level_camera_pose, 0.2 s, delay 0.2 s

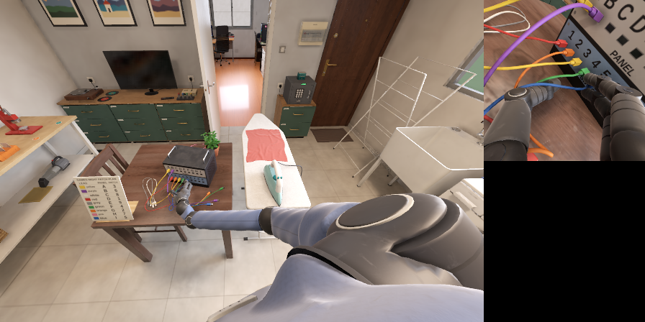R -419 943 721, -36 41 84, 71 -47 53, 40, tips 0 -18 177, 15 44 178, -15 44 179. Base. Camera 1737, 0 69 73, 100 0 0
R395736430464541584571453553040t500500500i500500500m500500500 B500500500

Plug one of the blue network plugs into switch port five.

R395736430463541583570454554052i500513501m500511501
